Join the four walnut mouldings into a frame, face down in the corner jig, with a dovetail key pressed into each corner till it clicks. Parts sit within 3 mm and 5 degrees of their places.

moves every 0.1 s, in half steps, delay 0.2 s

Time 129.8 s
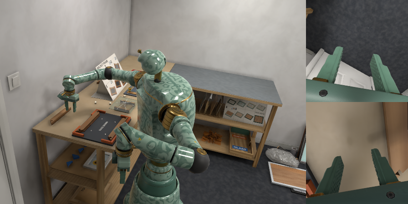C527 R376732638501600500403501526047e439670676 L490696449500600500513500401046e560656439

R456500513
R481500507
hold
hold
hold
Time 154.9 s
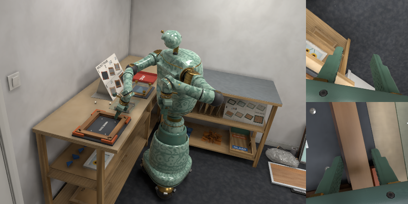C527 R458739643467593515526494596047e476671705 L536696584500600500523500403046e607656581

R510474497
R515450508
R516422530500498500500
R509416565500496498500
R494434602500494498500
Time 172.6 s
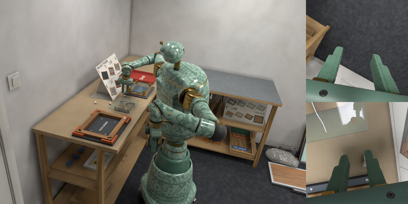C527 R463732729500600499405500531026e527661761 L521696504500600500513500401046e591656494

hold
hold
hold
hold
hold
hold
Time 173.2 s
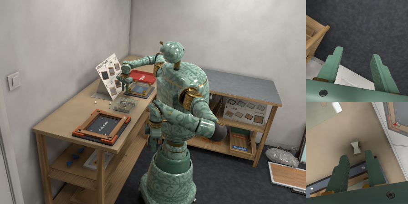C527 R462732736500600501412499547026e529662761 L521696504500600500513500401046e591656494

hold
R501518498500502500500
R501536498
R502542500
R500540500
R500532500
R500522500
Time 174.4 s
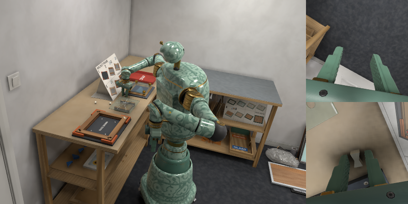C527 R463743736500600501412500548026e525663761 L521696504500600500513500401046e591656494

hold
R500498500500500500500
hold
R500496500
R500482500e508506500
R501464498
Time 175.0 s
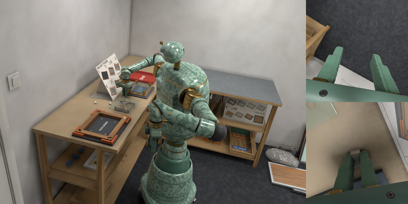C527 R463743735500600501412499548012e525663761 L521696504500600500513500401046e591656494

R497446488500502500500
R490440476500506500500
R474458442500510500500
R460482411500516498500
R449496391500520498500
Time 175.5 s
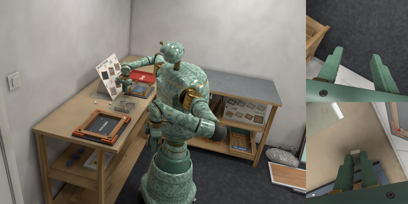C527 R462733733499600501413499550012e526662761 L521696504500600500513500401046e590657494

R445498382500522500500
R444498378500522502500
R444498376499522502500
R444498376498522500500e380486430
R444498376498524500500e385482414
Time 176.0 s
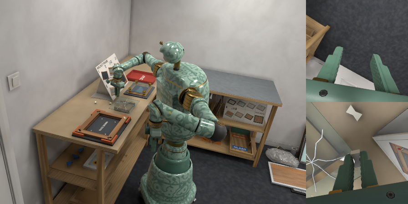C527 R448731704500600502424499565012e497661754 L521696504500600500513500401046e590657494

R444498378499524502500
R444500376499522502500
R445504380499522502500
R449506389499520502500
R461510415499516502500
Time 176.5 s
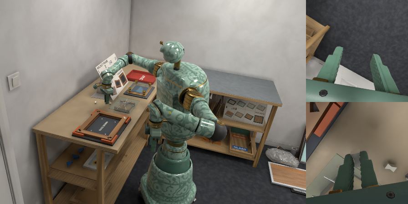C527 R433731671500600502439499579012e468658731 L521696504500600500513500401046e591656494

R474512444498510500500
R486508475
hold
R500500502499500502500
hold
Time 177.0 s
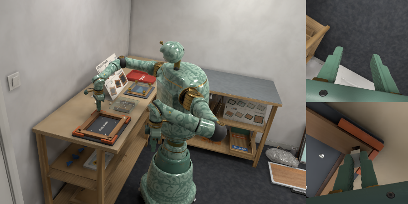C527 R424733651500600501449499586012e457660713 L521696504500600500513500401046e591656494

hold
R500498500
hold
hold
R500498502
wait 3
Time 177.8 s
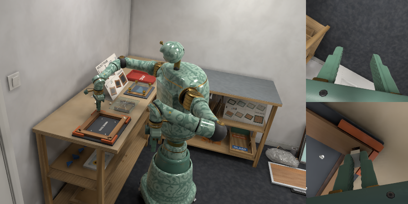C527 R424733651499600501449499586012e457660713 L521696504500600500513500401046e591656494

R500504502
R500510502501500498500
R500510502
R500508500
R500506500
R500508500
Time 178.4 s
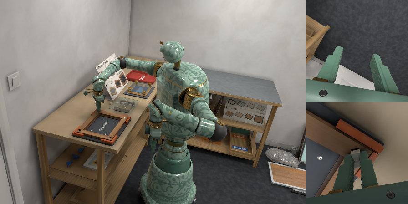C527 R424735652501600501449499586012e457661713 L521696504500600500513500401046e591656494

R502510500
R502512500
R502514500
hold
hold
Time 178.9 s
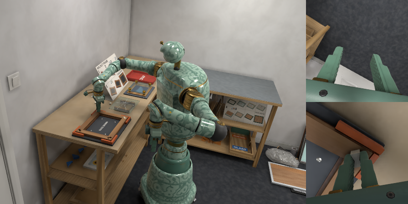C527 R424736652500600501450499586012e457662712 L521696504500600500513500401046e591656494

R502502500
R502492500
R500488500
hold
hold
hold
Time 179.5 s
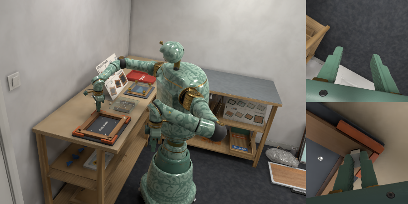C527 R424735651500600501449499586012e457661713 L521696504500600500513500401046e591656494

hold
hold
R502502501
R502506501500498500500
R502508501
R502508500
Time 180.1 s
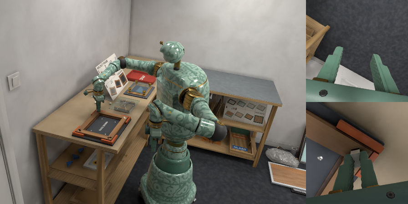C527 R424735651500600501449499586012e457661713 L521696504500600500513500401046e591656494

R502510500
R500512500
hold
hold
hold
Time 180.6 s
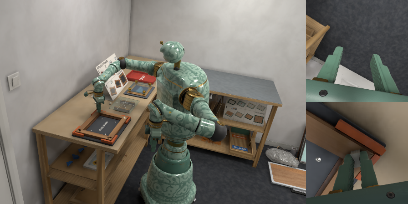C527 R424737651500600501449499586012e457662712 L521696504500600500513500401046e591656494

R500502500
R500500500500500500510
R500498500500500500507
hold
R500488502
R502480501500500500481
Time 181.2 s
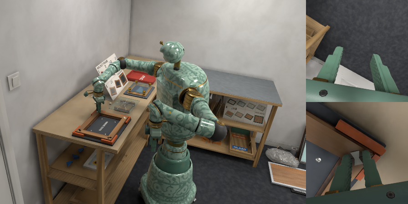C527 R424737651501600501449499586019e457662712 L521696504500600500513500401046e591656494

R502484500
R500496500
R500508500
R500514500
R500516502
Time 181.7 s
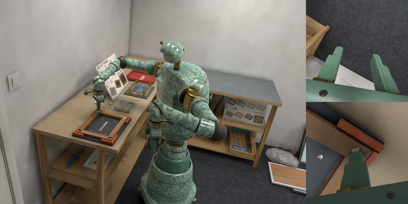C527 R424735651500600501449499586000e457661713 L521696504500600500513500401046e591656494

R500516502
R502516500
R502520500
hold
hold
